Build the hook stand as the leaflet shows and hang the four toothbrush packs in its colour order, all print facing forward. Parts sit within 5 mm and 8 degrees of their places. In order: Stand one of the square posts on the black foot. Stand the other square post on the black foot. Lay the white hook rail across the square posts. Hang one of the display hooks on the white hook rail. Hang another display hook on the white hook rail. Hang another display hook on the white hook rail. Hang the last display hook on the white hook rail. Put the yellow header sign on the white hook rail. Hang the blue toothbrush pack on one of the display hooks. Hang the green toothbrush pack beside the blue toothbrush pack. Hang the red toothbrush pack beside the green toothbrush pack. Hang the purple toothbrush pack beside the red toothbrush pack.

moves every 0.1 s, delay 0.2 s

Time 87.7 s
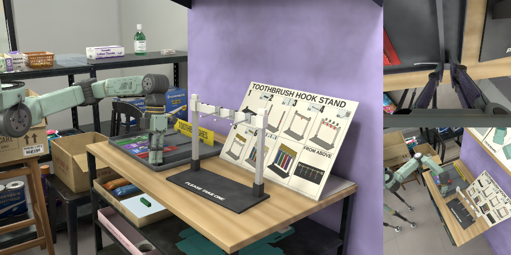C518 R466615543496598480557486419014e397572608

R507459496500490497500
R511457493500485496500
R514458492500482495500e505476492
R514459491499481495500
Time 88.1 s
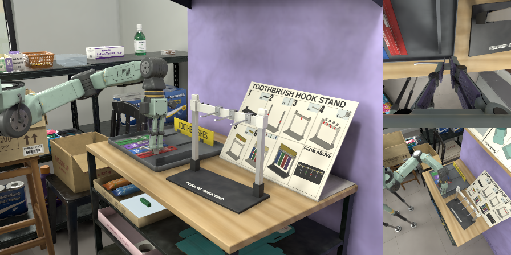C518 R468599542502598481564484425014e398561606

R514461492498480496500
R514461492498480497500
R514464492498481497500
R514465492497481498500
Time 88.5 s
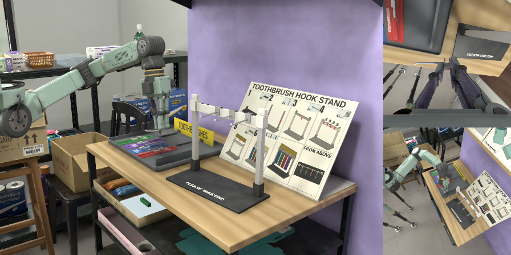C518 R474582538513597482582479446014e400551602

R515467492497481499500
R515470492497481499500
R515472492497480500500e510486485
R515474493496480500500e516495485
